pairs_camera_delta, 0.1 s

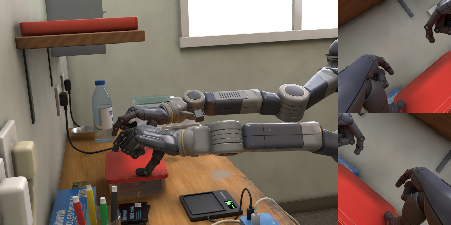R -116 78 1104, -58 79 -18, -64 -58 -50, 36, tips 15 14 118, 15 87 120, 6 43 74, -10 40 66, -22 39 60. L -94 111 950, -66 68 33, 71 70 -2, 37, tips 14 -13 119, 15 -87 120, 6 -44 74, -10 -40 66, -21 -39 60. Camera 409, -5 -97 -23

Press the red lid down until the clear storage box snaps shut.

R: position x=+0 y=+20 z=+2 rotation rx=+0.2 ry=-0.2 rz=-0.4 grip=+9 thumb thumb_x=+0 thumb_y=-10 thumb_z=+1 middle middle_x=+0 middle_y=+0 middle_z=+0 ring ring_x=+0 ring_y=+0 ring_z=+0 little little_x=+0 little_y=+0 little_z=+0 | L: position x=+0 y=+19 z=+6 rotation rx=+0.2 ry=+0.2 rz=-0.5 grip=+7 thumb thumb_x=+1 thumb_y=+8 thumb_z=+1 index index_x=+0 index_y=+0 index_z=+0 ring ring_x=+0 ring_y=+0 ring_z=-1 little little_x=+0 little_y=+0 little_z=+0
